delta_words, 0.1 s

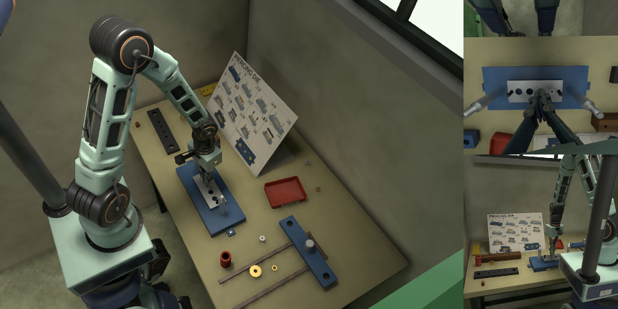R -67 1011 648, 0 100 0, -68 0 73, 0. Base. Camera 1099, 1 80 60, 100 -2 0

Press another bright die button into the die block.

R right 0
